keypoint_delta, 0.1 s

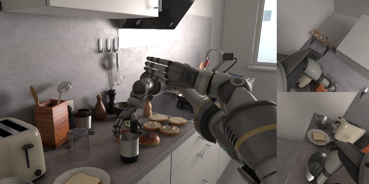R -37 405 898, 17 95 -24, -86 3 -51, 81, tips 13 -19 99, 18 97 100, 3 97 101, -11 98 98, -23 95 80. L 72 87 649, -42 -4 91, 87 28 41, 81, tips 13 10 103, 18 -89 104, 3 -90 105, -11 -90 102, -24 -88 86. Camera 1443, 0 25 97, 100 0 0

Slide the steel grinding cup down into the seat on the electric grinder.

R500520500500500500500500500t500501500i500500500m500500500r500500500l500500500 L500500500
